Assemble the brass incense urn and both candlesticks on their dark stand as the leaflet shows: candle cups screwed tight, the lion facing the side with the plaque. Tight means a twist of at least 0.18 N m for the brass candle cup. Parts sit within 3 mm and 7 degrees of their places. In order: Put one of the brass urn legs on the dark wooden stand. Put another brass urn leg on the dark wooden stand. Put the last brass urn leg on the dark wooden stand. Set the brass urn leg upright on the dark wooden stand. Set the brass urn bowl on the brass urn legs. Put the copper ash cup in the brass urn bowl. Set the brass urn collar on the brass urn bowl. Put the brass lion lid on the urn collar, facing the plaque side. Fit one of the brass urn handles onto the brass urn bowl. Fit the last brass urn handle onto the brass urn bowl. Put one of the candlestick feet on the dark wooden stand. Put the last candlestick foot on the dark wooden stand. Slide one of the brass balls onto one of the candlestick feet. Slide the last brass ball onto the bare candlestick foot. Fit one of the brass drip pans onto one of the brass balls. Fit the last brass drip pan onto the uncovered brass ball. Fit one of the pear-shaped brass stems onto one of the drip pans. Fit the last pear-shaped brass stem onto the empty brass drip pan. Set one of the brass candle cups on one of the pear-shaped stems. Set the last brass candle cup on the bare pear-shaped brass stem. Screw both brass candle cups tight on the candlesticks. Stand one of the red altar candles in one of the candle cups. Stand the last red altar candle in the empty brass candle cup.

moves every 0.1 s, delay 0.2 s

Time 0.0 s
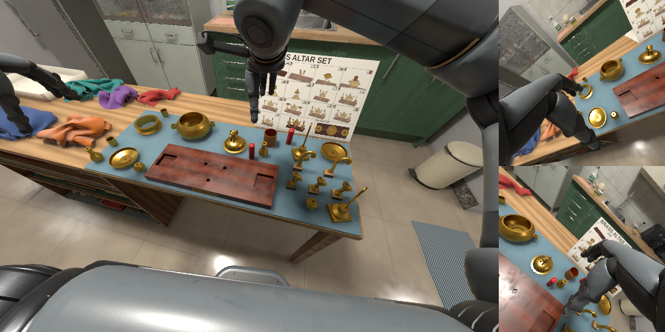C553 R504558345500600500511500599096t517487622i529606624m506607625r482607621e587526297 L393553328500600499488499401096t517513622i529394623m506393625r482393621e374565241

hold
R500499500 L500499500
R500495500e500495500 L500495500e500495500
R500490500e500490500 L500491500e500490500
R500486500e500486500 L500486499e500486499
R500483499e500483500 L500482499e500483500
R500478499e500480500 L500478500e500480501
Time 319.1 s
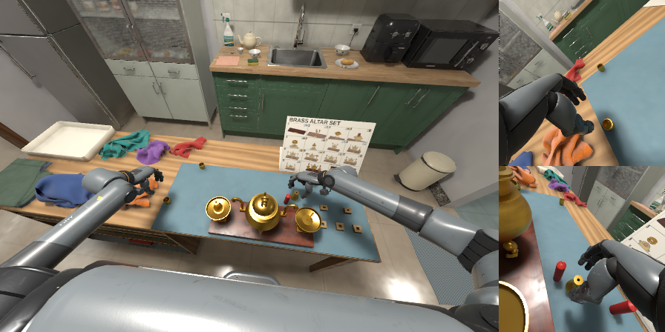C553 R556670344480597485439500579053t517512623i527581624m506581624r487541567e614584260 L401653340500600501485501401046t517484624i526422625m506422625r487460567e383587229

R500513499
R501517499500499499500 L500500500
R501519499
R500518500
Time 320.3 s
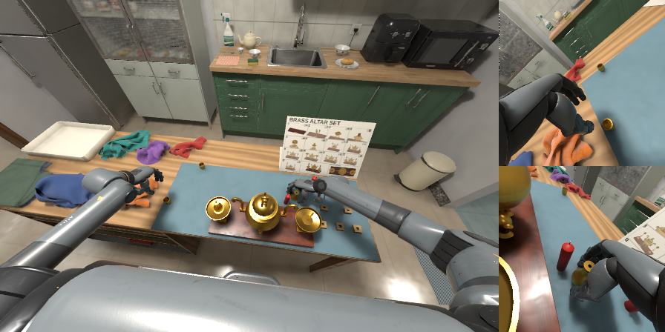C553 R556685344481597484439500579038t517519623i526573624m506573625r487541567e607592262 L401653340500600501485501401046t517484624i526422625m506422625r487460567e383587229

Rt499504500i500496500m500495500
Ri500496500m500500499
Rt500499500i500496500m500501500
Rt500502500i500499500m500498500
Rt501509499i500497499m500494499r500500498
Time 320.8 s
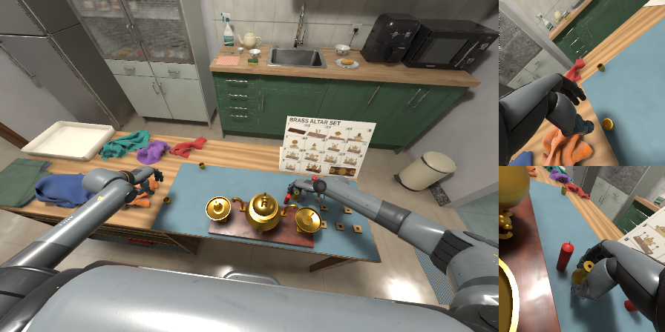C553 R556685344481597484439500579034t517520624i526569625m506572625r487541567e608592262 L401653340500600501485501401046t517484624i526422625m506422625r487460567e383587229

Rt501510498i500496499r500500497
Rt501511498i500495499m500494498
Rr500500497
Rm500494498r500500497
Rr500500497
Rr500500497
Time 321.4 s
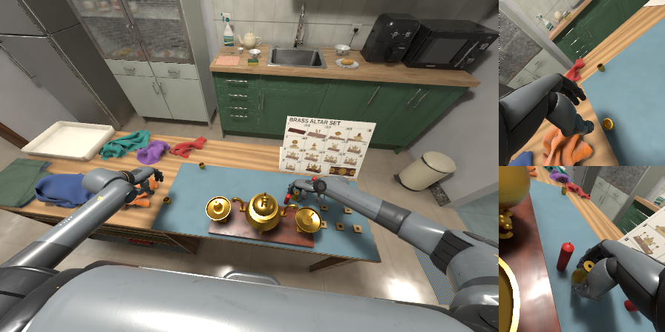C553 R556685344481597484439500579031t517522623i526569624m506570625r487541563e607592262 L401653340500600501485501401046t517484624i526422625m506422625r487460567e383587229

R500498500
R500495500501499501500r500501497
R499490500t500511498i500495499m500493498
R499486500t501513497i500494499r500501498e507491501
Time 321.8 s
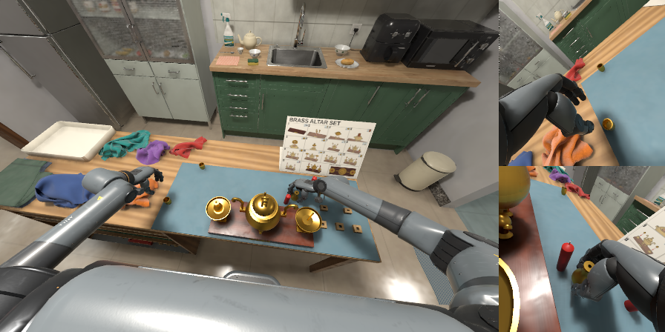C553 R556684344480597485438500579031t517522623i526569624m506570625r487541559e608591261 L401653340500600501485501401046t517484624i526422625m506422625r487460567e383587229

R500486500t501515496i500493498m500492497r500501498
R500488501t501516496
R500493500
hold
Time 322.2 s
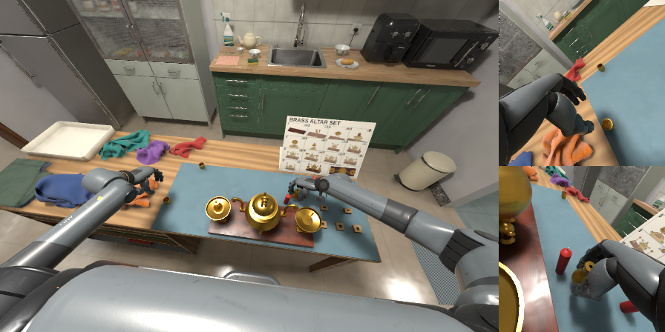C553 R556679344480597485438499579030t517523623i525568624m506570624r486542556e610588261 L401653340500600501485501401046t517484624i526422625m506422625r487460567e383587229

R500499500
hold
hold
R506494497500499500500
R513487492500498500500
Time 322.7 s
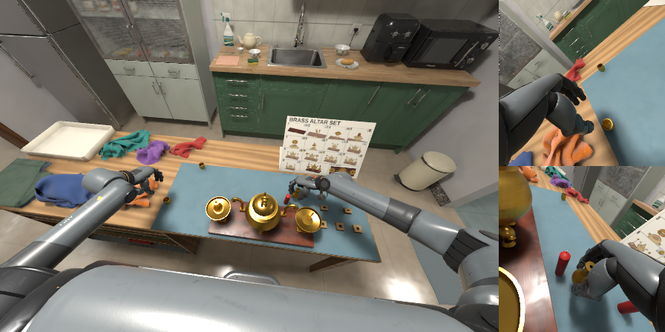C553 R556678344480597485438499578030t516523623i525568624m506570624r486543556e611588261 L401653340500600501485501401046t517484624i526422625m506422625r487460567e383587229

R521478486500497499500
R527470480501495499500
R528462476501494500500
R523459472501493500500
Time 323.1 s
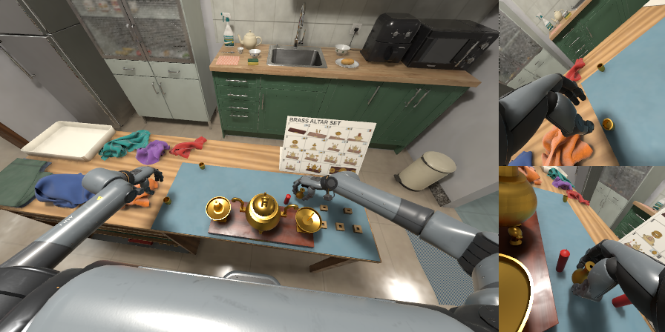C553 R564670338482597485434499575030t516523623i525568624m506570624r486543556e617581255 L401653339500600501485501401046t517484624i526422625m506422625r487460567e383587229

R513457469501493499500
R502456467500493499500
R491458468500494500500
R482462469500494500500
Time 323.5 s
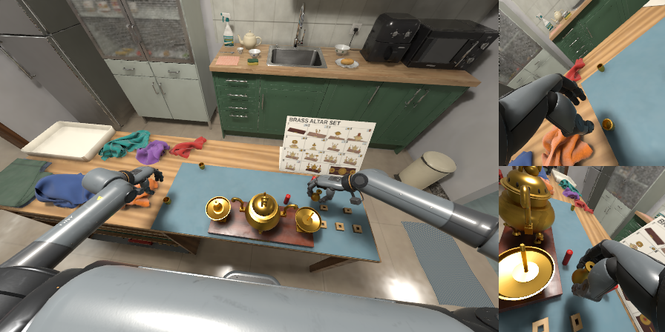C553 R570651325485598486427499568030t516523623i525568624m506570624r486543556e626564244 L401653340500600501485501401046t517484624i526422625m506422625r487460567e383587229

R478469472500494500500
R478477477500495500500
R483486485
R490493492500499500500
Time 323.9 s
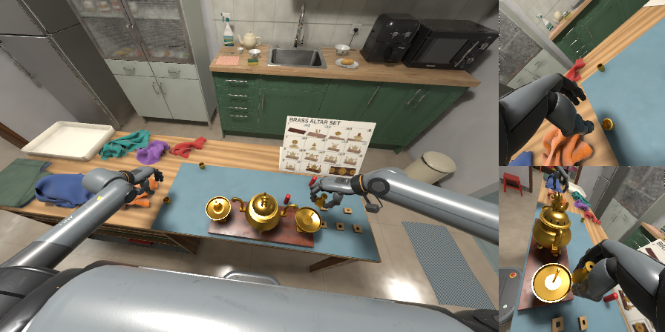C553 R563639314486598485422498563030t516523623i525568624m506570624r486543556e628552237 L401653340500600501485501401046t517484624i526422625m506422625r487460567e383587229

R496497496
Rt503515497
hold
hold
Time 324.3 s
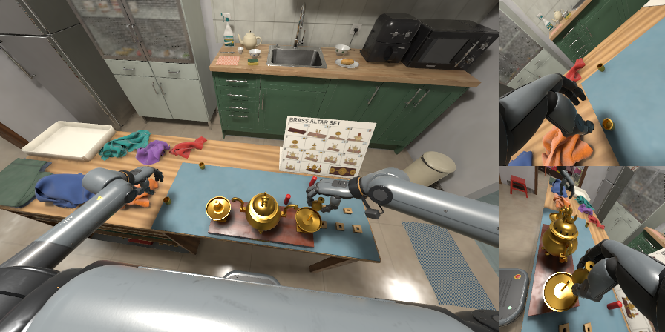C553 R559636311487598485421499562030t516523623i525568624m506570624r486543556e628550237 L401653340500600501485501401046t517484624i526422625m506422625r487460567e383587229

hold
R498500498500499500500
R497501494
R497502491
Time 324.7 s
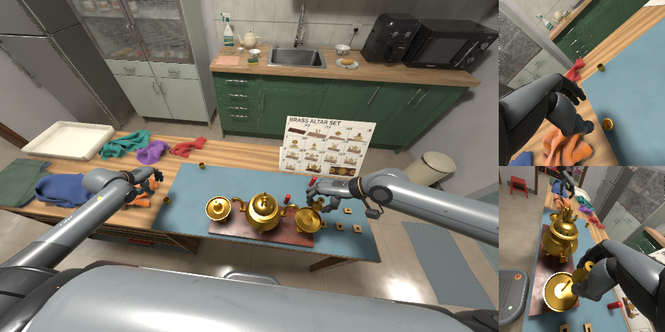C553 R559637311487598485421499562030t518523623i525568624m506570624r486543556e628551237 L401653340500600501485501401046t517484624i526422625m506422625r487460567e383587229

R497503490
R498503492
R500502496500499500500t500515497
R501500499
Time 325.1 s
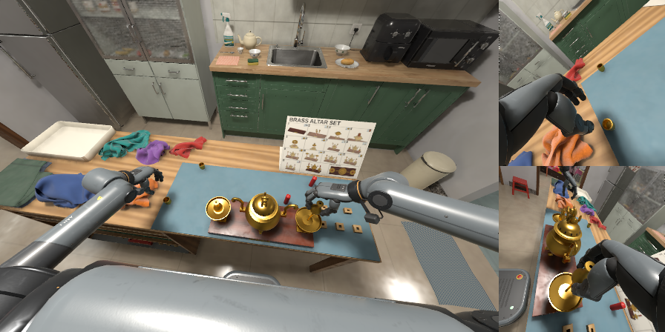C553 R558638307487598485421499561030t518523623i525569624m506570624r486543556e628550235 L401653340500600501485501401046t517484624i526422625m506422625r487460567e383587229

hold
hold
hold
hold
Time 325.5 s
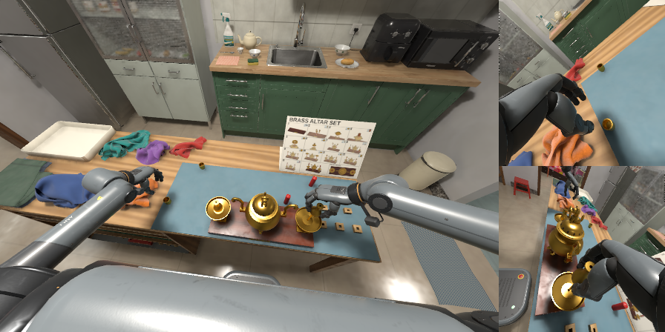C553 R558638307487598485420498560030t517523624i525568624m506570624r486543556e628550235 L401653340500600501485501401046t517484624i526422625m506422625r487460567e383587229

hold
R500500501500501500500e500498501
R500501501e500500502
R500502502e500502503
R499503501
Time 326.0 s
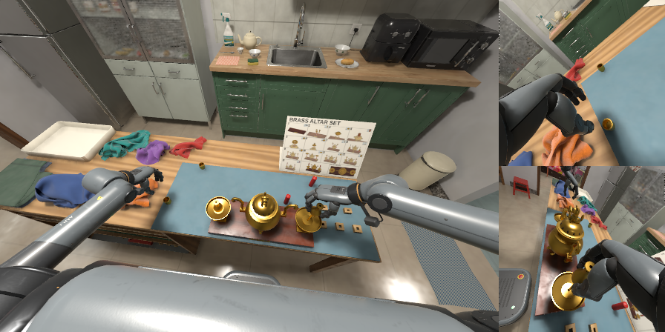C553 R558639307487598485421498561030t517523624i525568624m506570624r486543556e628550236 L401653340500600501485501401046t517484624i526422625m506422625r487460567e383587229

R498502501
R499502501
R500502500500500499500
R500502500t502516496
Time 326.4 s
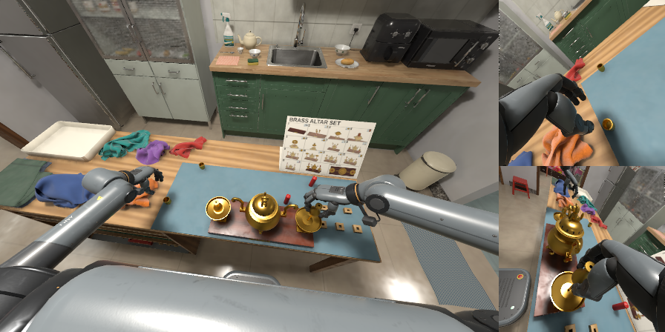C553 R558641308487598485421499561030t517523624i525568624m506570624r486543556e628551236 L401653340500600501485501401046t517484624i526422625m506422625r487460567e383587229

R500502499
R500502499
hold
R500499500
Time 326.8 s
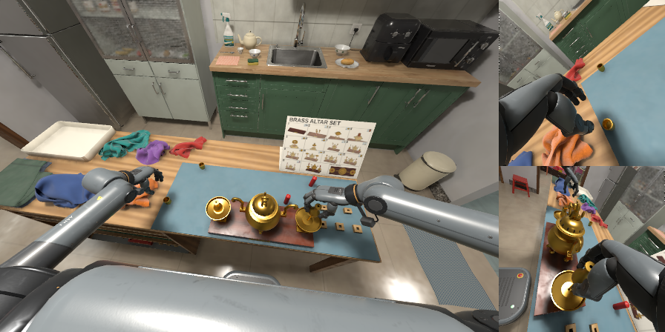C553 R558642307487598485421499561030t517523623i525568624m506570624r486543556e628552237 L401653340500600501485501401046t517484624i526422625m506422625r487460567e383587229

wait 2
R500504500
R500510500
R500517500
R500521500
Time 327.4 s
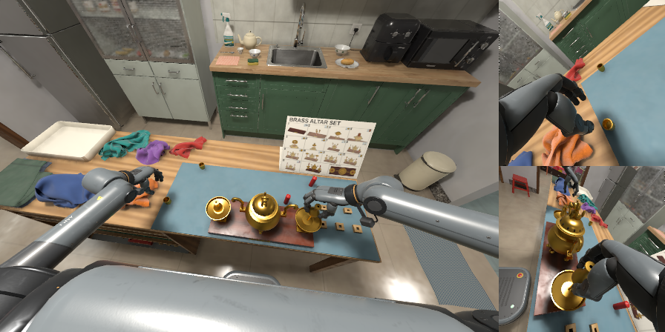C553 R558643307488598485421499561030t517523623i525568624m506570624r486543556e628554237 L401653340500600501485501401046t517484624i526422625m506422625r487460567e383587229

R500523500500500501500
R500522501
R500518501
R500513500
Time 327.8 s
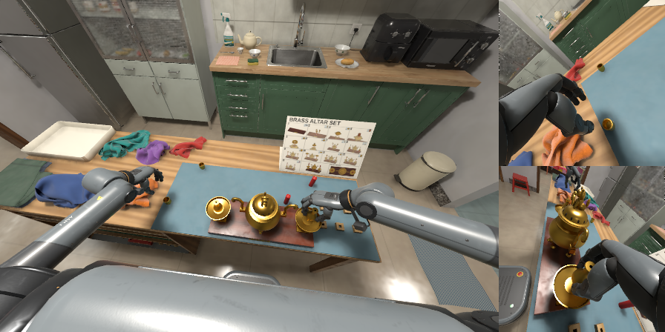C553 R558654308486598485421499561030t517523623i525568624m506570624r486543556e627562238 L401653340500600501485501401046t517484624i526422625m506422625r487460567e383587229

R500508500
R500504500
hold
hold
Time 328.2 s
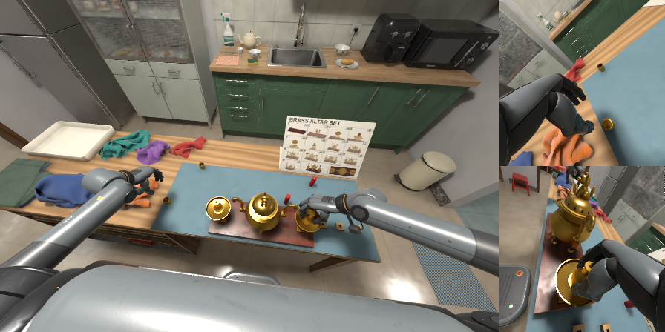C553 R558658308487598485421499561030t517523623i525568624m506569624r486543556e626565239 L401653340500600501485501401046t517484624i526422625m506422625r487460567e383587229

hold
R500501501t500508498i500497499m500496499 L500507499500503500500
Rt500501500i500500501m500499500 L501516498499506500500
Rt500499500i500501500m500501500 L502528497499510499500
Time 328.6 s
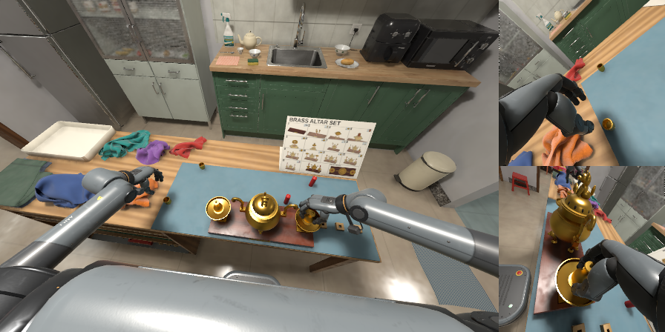C553 R558659308487598485421499561030t517523623i525568624m506569624r486543556e626565239 L401654339500600501483501401046t517484624i526422625m506422625r487460567e383587230

R500500500t500499500i500502500m500502500 L502537496499514499500
R500496500t500498500i500502500m500503500 L501538496499514500500
R500490500t500498500i500503500m500503500 L500533497500511500500
R500482500t500492500i501508500m500508500r500499504 L500522497500507500500
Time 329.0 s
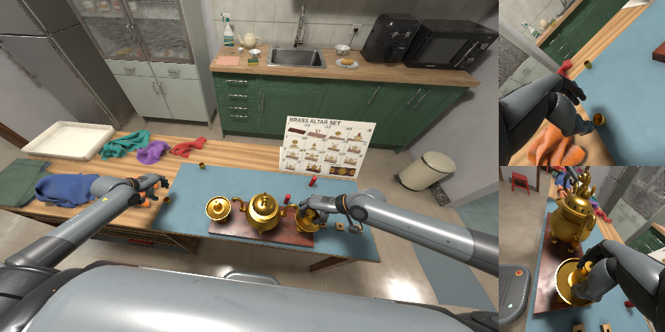C553 R558658308487598485421499561035t517520624i526571624m506572624r486543556e627565239 L402669337500600499466499406046t517484624i526422625m506422625r487460567e381585235

R500475499t500492500i501509500m500508500r500499505 L501512498
R500470499i501507500r500500506 L501505499500501500500
R501468502500499500500t500505500i500496500m500496500r500499507
R503469508501497499500i500495500m500495500
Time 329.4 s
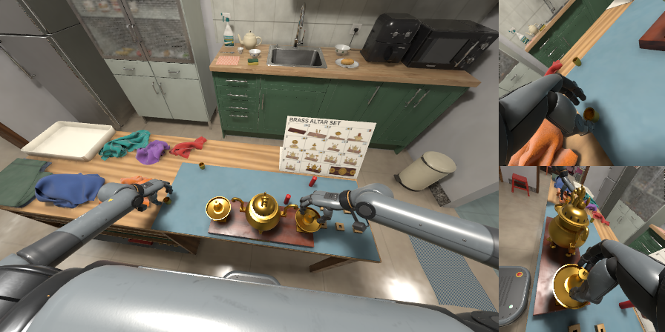C553 R558646308487598485421499561051t517513624i527580624m506580624r487542562e628557237 L402676337500600499459499409046t517484624i526422625m506422625r487460567e381586238

R506471516502496498500m500495500
R511479528502495498500t500503500m500499500
R516489539503494497500t500508499i500497500m500497499r500500499
R519500546504494497500t500501500i500499500m500499500r500500501e495521525
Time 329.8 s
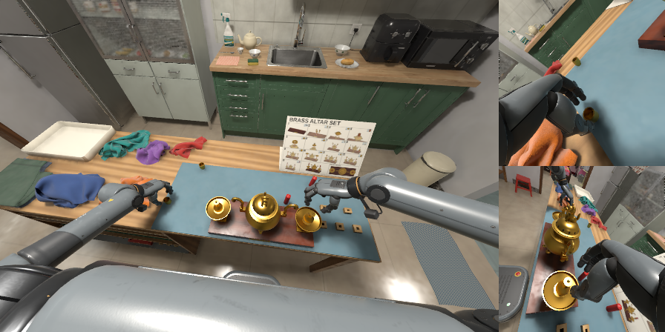C553 R562635317491599488417499556039t517520624i526575625m506575624r487541566e628552239 L402676337500600499459499409046t517484624i526422625m506422625r487460567e382586238

R521508549504494497500t500505499i500496499m500496499r500500499e492525529
R520512550504494497500t500497500i500501500m500500501r500500501e489527532
R520513549504494497500e486526533
R520513547504494497500e483523533
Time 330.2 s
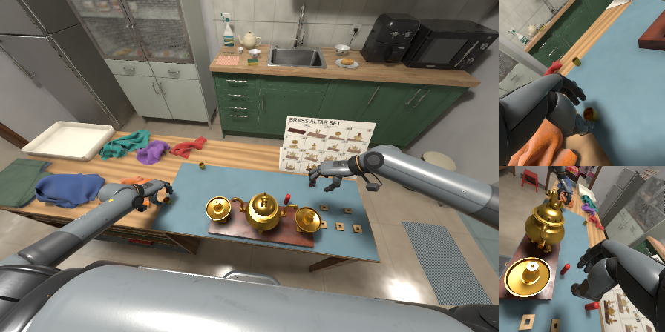C553 R571638339496600493412500547034t517522623i526573624m506573624r487541566e624563251 L402675337500600499459499409046t517484624i526422625m506422625r487460567e381586238

R519513546505494497500m500501500e481519533
R517512540505495498500
R514510533504496498500
R510506522503497498500
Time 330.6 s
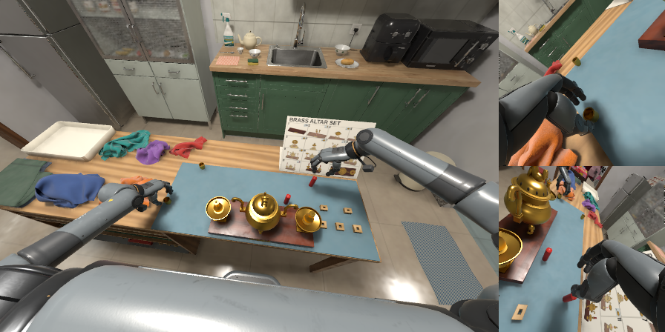C553 R578643356498600498408499540037t517520623i526574624m506574625r487541567e616572266 L402675337500600499459499409046t517484624i526422625m506422625r487460567e381586238

R505503512
R502501505
R501500501
L500500500
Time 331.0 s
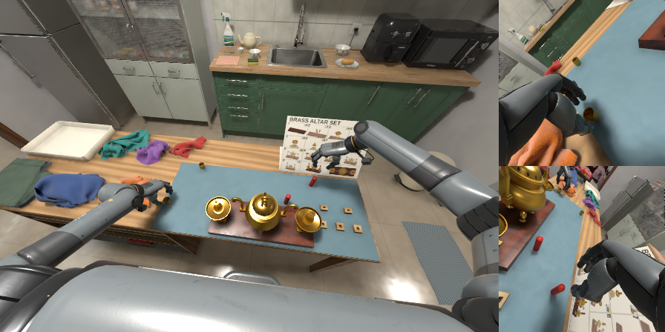C553 R581645363500600500407500538037t517520623i526574624m506574625r487541567e612574272 L402675337500600499459499409046t517484624i526422625m506422625r487460567e381586238

hold
hold
L500503500
L500506500
L501510500
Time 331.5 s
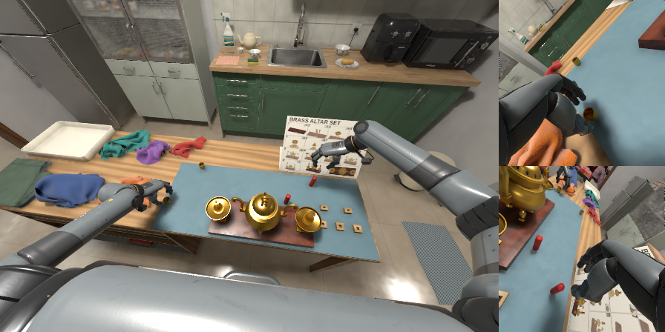C553 R581645363500600500407500538037t517520623i526574624m506574625r487541567e612574271 L402676337500600499459499409046t517484624i526422625m506422625r487460567e381586238

L501513501
L500514501
L501513500t500497500i500503500m500504500
L500510500t500495500i500505500m500506500
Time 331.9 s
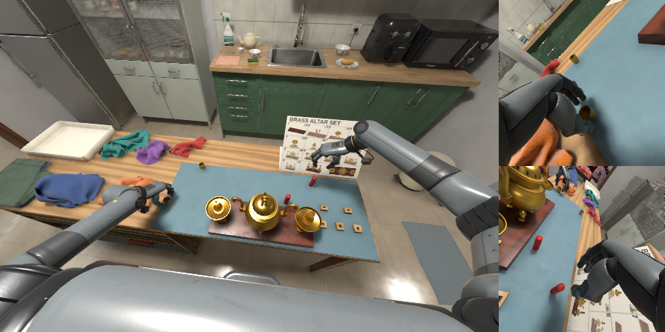C553 R581645363500600500407500538037t517520623i526574624m506574625r487541567e612574271 L402681337500600499459499409046t517484624i526422625m506422625r487460567e383589240

L500506500i500505500m500506500
Lt500495500i500505500m500506500
L500501500500501500500t500496500i500505500m500506500
Lt500496500i499505500m500506500
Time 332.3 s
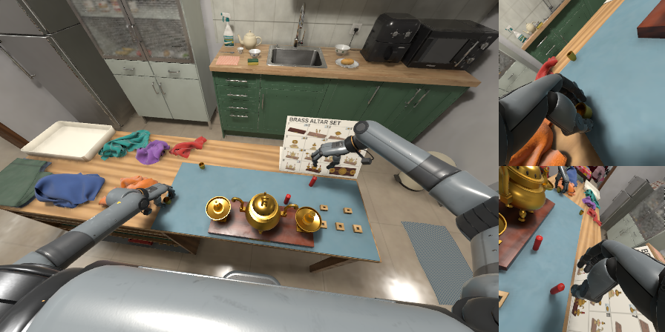C553 R581645363500600500407500538037t517520623i526574624m506574625r487541567e612574271 L403684337500600499459499409033t517479624i526428625m506430625r487460567e384591240

L500500500500500500500t500495500i499505500m500506500
L500499500500499500500t500495500i499505500m500506500
Lt500500499i499506500m500502499
Li499506500m500501499
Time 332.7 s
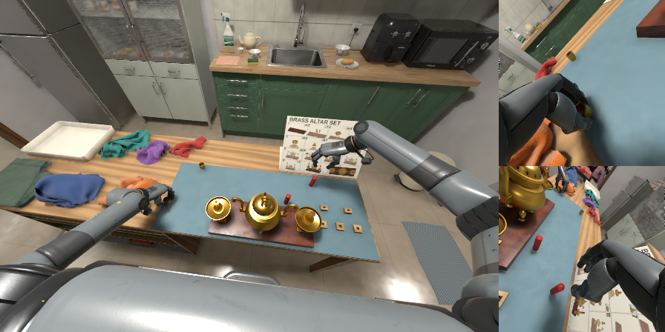C553 R581645363500600500407500538037t517520623i526574624m506574625r487541567e612574271 L402684337500600499459499409025t517476624i525434625m506434626r487460567e384591240

Lt500493498i500502499m500504498
Lt501487498i500502499m500506498r500500497
Lt501489499i500501499m500505499
Lt501490499i500503499r500500497
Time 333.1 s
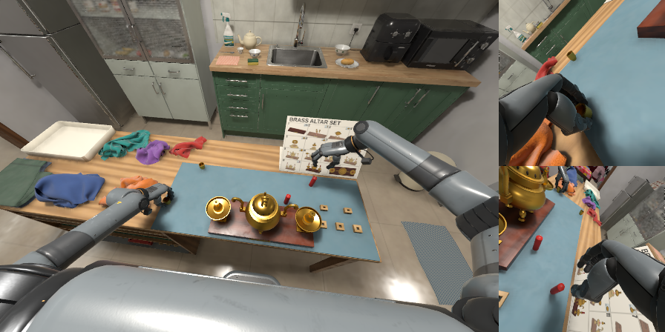C553 R581645363500600500407500538037t517520623i526574624m506574625r487541567e612574271 L402684337500600499459499409024t517476623i525435625m506436625r487460566e384591240

Lt501490498i500504499m500506498r500500497
Lr500500497
Lr500500497
Lr500500497
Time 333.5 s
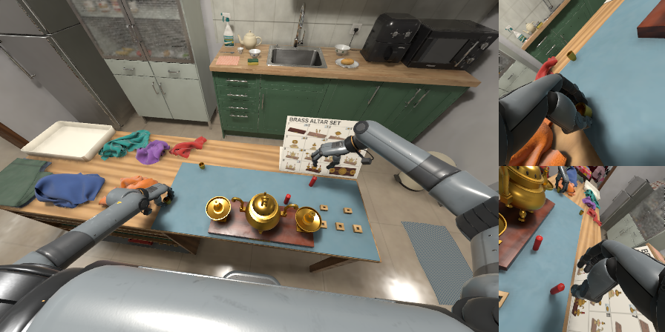C553 R581645363500600500407500538037t517520623i526574624m506574625r487541567e612574271 L402684337500600499459499409023t517475624i525435625m506435625r487460562e384591240

L500498500
L500495500r500499498
L500491500
L500488499
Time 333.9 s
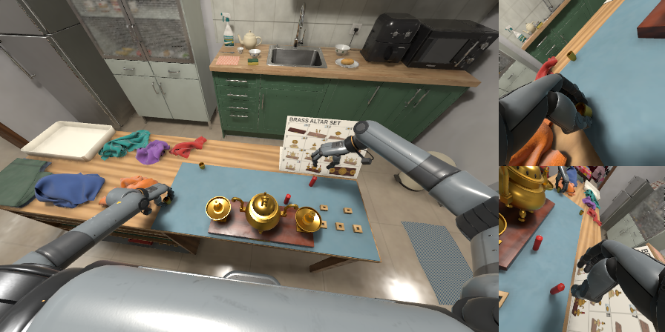C553 R581645363500600500407500538037t517520623i526574624m506574625r487541567e612574271 L403683337501600499459499409023t517475624i525435625m506435625r487460559e384590240

L500487500r500499498
L500488500t501489498i500505499
Lt501488497i500505498m500507497r500499499
L500498500t501486497i500506498m500508497r500499500
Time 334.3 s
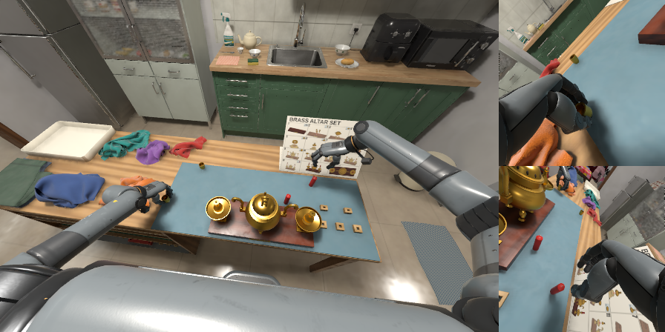C553 R581645363500600500407500538037t517520623i526574624m506574625r487541567e612574271 L403678337500600499459499409023t517475624i525435625m506435625r487458557e382588239

Lr500499500
hold
hold
L505491499500505500500
L510480497500510500500
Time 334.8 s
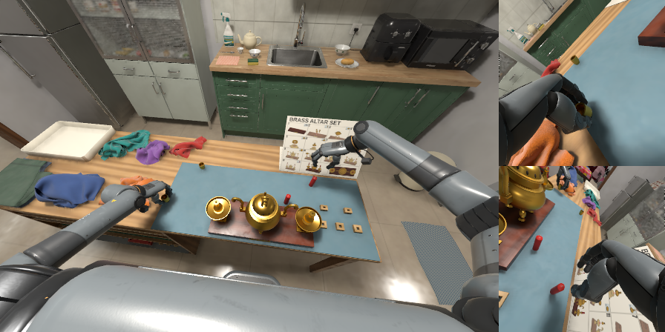C553 R581645363500600500407500538037t517520623i526574624m506574625r487541567e612574271 L403678337501600498459499409023t517475624i525435624m506436625r486457557e382588239

L518467495501516500500
L527457493501522500500
L536453491500526500500
L542454489500528500500
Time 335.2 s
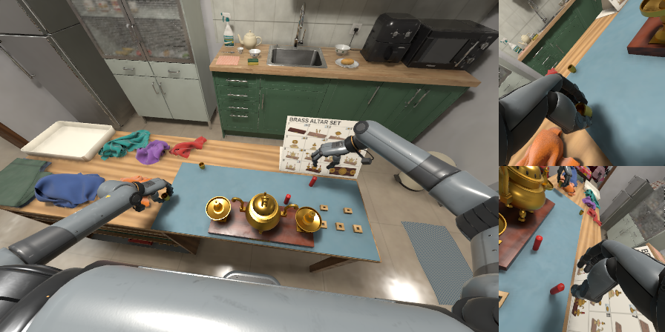C553 R581645363500600500407500538037t517520623i526574624m506574625r487541567e613574271 L410665335500600500439500421023t517475624i525435624m506436625r486457557e376575241

L548459488500529500500
L552465486500529499500
L555471486500529499500
L558477485500528499500
